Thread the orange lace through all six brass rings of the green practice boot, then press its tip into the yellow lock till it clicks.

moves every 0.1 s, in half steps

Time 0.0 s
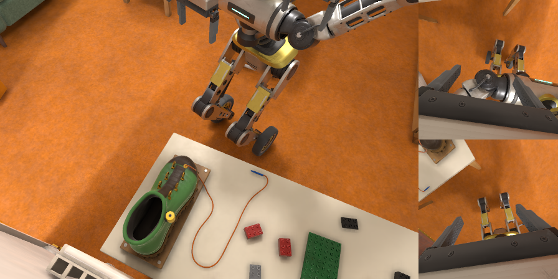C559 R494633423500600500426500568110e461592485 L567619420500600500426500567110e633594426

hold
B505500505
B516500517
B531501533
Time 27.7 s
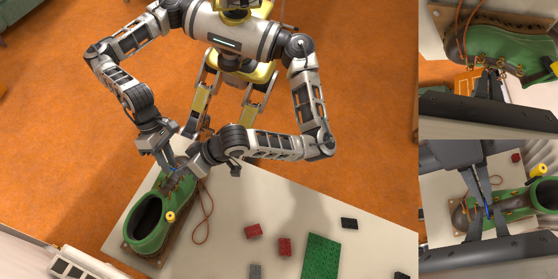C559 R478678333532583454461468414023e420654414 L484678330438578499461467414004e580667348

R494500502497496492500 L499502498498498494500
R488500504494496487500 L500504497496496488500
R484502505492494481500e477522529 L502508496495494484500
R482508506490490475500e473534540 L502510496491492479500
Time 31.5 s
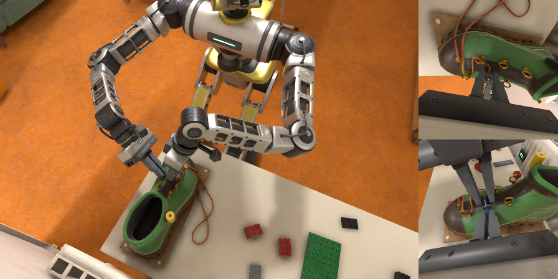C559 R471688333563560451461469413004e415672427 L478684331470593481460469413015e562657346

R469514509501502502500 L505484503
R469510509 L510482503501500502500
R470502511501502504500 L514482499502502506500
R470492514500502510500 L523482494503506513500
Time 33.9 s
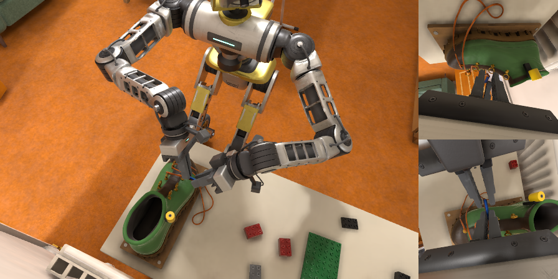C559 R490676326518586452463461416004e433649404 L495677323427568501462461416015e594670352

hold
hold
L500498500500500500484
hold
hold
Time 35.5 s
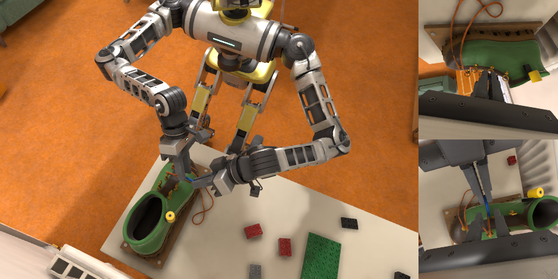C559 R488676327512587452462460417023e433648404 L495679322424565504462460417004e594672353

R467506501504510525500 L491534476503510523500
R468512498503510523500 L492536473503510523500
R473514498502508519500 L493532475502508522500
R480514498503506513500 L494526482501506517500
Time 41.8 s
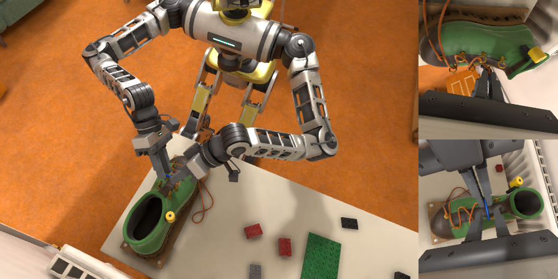C559 R475674326526575439465449422023e419654415 L481674323431571484465449422004e581666348

R497502500499498498500 L502500499499498498500
R494502502496496495500 L500502497496496495500
R488502504493492491500 L499504496494494492500
R484500505489488486500 L499506496491492489500
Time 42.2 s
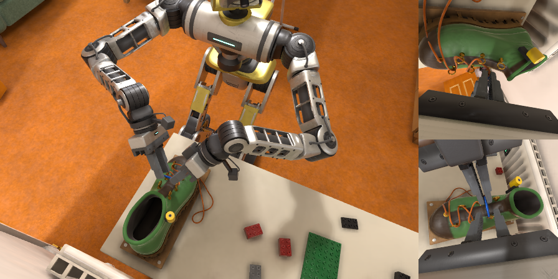C559 R474674326533571437465447422023e418656417 L481674323435573480465447422004e581666348

R479506506487486480500 L501508494488488484500
R475510504485484478500 L501510492485484481500
R473518498484484480500 L501508492485484481500
R474522493486486483500 L501510494487486480500
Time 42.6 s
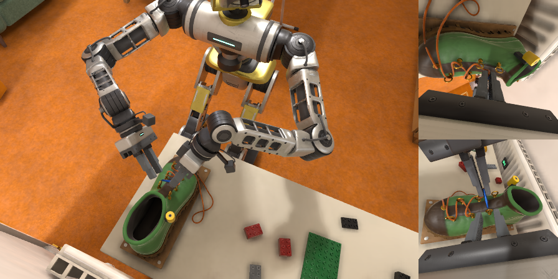C559 R468677327549558435466444425023e413664425 L481676321448578466466444424004e576662347

R478522492490490487500 L501508494489488483500
R484516492493494491500 L501506494491492489500
R492510496496496495500 L502502496495494494500
hold
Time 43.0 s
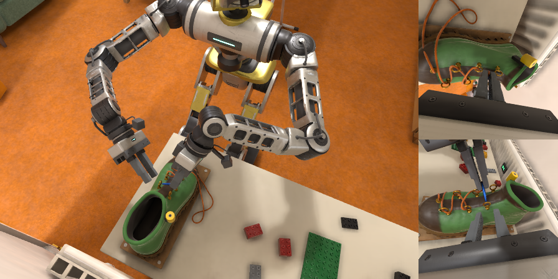C559 R465680326555552435466442425023e413669428 L481677320456580459466443425004e573660346

hold
hold
R506504495500500500492 L494502502
R509506493 L488504502499500498500
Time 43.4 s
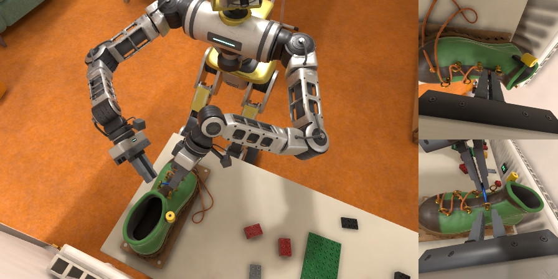C559 R466680325555552435466442425015e413670427 L481677320456580459466443425004e572660346

R510508490 L481508502
R508506491 L477510503
R511506491 L475510504
R509504493 L478508505
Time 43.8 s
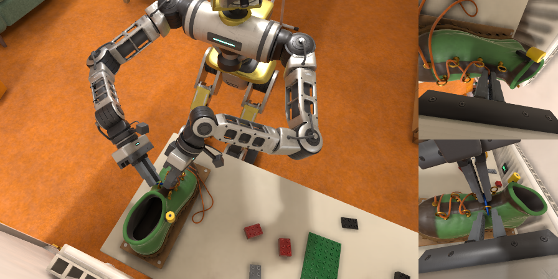C559 R468682323556552435466443425015e415670425 L476680321457580458466443426004e568660346

L487504503
R500500497500500497500
R500500500
R500500500500500500500
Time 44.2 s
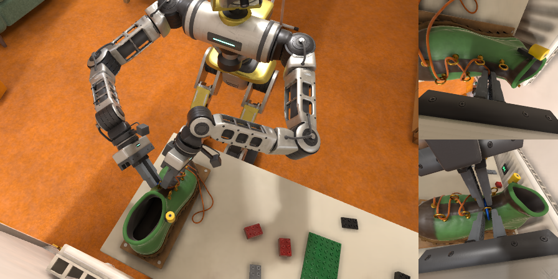C559 R469682323556551435466443425015e416671425 L475680321457580458466442426004e566661347

hold
R500500500500500500484
hold
hold
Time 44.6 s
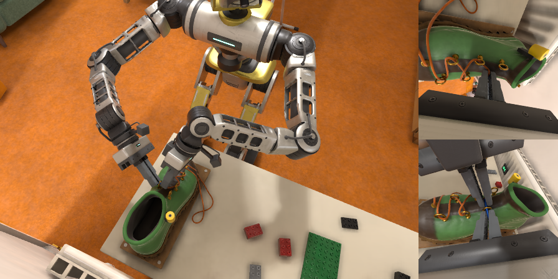C559 R469682323556551435466443425004e415670425 L475680321457580458466442426004e566661346

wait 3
L498500501500500500511
hold
hold
L500500500
hold
hold
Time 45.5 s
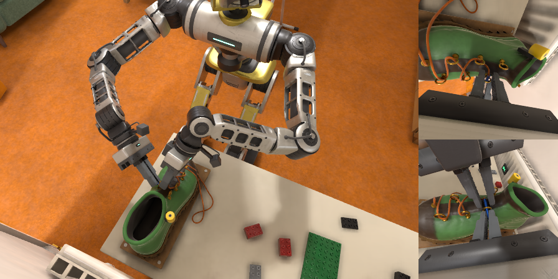C559 R469682323556551435466443425004e415671425 L474680321457580458466442426015e566660346

R494502502 L501498502
R482506504e492496509 L505492503
R472510504 L507488505
R468512505 L508486507
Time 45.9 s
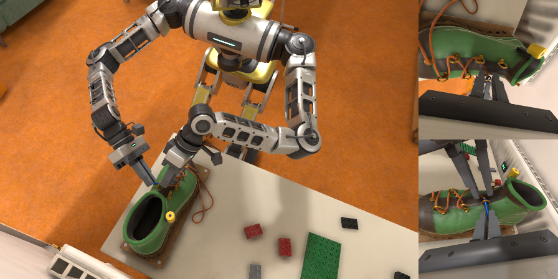C559 R465683323556551435466443425004e414670426 L475678322457580458466442426015e567660346

R468512508 L509486505
R465508510500502503500 L511486504501502502500
R457498516502506509500 L517484499501506507500
R443486528504512518500 L525482490498510514500
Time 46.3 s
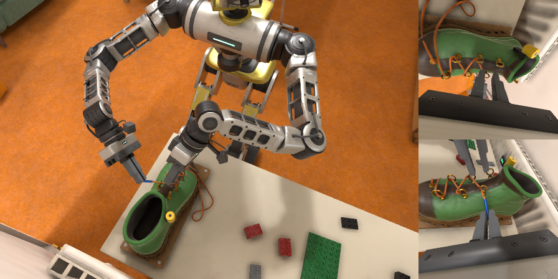C559 R457684326552554434466442426004e412670430 L479675322453578459466441427015e570659346

R429476539503518523500 L533480484499514518500
R418470545506522526500 L538478480500518523500
R413468548507522528500 L541476480501520524500
R412466550505522529500 L542474479500518526500
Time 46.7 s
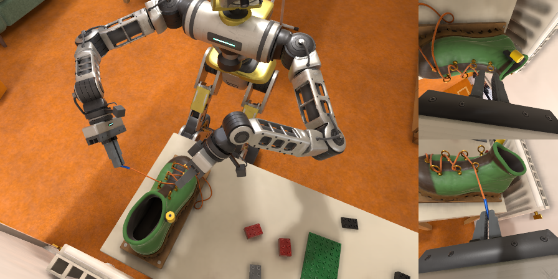C559 R440678336530565430467438429004e405663440 L487670318435569467467436431015e585662348

R412466550505522529500e473456552 L541474480499518524500
R413466548504522528500 L541476480499518524500
R422470544504520525500 L538476483499516521500
R436476538505518522500 L532480485499514518500
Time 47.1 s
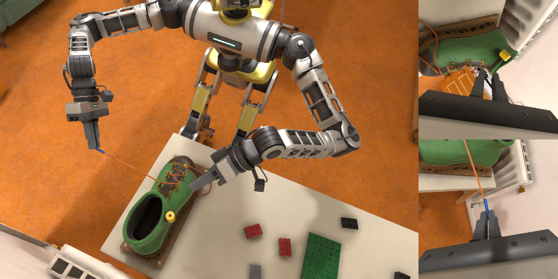C559 R424672345509570429468434432004e400655450 L494665315423558474470430435015e598665352

R463480521502514516500 L521486488500510513500
R500488503500508510500 L514494492502506509500
R536492481499502506500 L505498493501504504500
R568496467498498501500 L499502496
